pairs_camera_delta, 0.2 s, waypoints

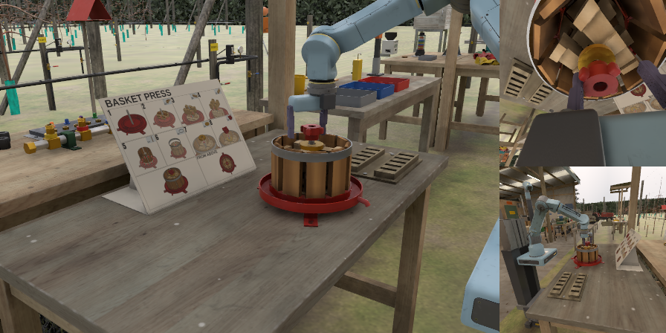R 173 -89 1095, 2 94 33, -95 12 -29, 72. Base. Camera 1256, -1 -95 -32

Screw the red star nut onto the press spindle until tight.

position x=+0 y=+0 z=+0 rotation rx=+0.0 ry=-0.1 rz=+0.0 grip=-47 | base forward=+0 left=+0 turn_left=+0.0
